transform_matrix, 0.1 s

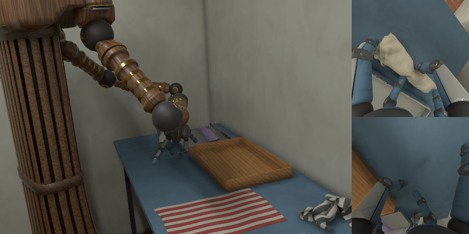R 432 -226 87, 3 24 -97, -13 96 24, 25, tips 0 -22 179, 146 0 157, 0 22 179, -146 0 158. L 634 143 59, -32 14 -94, -84 43 35, 32, tips 0 24 179, 116 0 177, 0 -27 179, -116 0 177. Base. Camera -580 -1548 725, 59 76 -26, 77 -63 -8
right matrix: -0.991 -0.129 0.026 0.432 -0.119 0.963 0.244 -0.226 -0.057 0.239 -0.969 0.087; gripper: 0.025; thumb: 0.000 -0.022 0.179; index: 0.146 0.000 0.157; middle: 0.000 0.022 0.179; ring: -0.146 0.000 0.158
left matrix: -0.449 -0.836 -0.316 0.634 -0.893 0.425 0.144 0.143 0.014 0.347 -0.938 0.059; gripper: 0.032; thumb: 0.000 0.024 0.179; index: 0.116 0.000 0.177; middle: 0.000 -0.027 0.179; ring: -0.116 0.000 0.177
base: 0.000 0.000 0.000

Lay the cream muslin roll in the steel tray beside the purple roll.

right matrix: -0.991 -0.129 0.026 0.431 -0.119 0.962 0.245 -0.226 -0.057 0.239 -0.969 0.088; middle: 0.000 0.023 0.180
left matrix: -0.449 -0.837 -0.312 0.645 -0.893 0.426 0.144 0.138 0.012 0.343 -0.939 0.056; gripper: 0.017; thumb: 0.000 0.015 0.175; middle: 0.000 -0.013 0.173
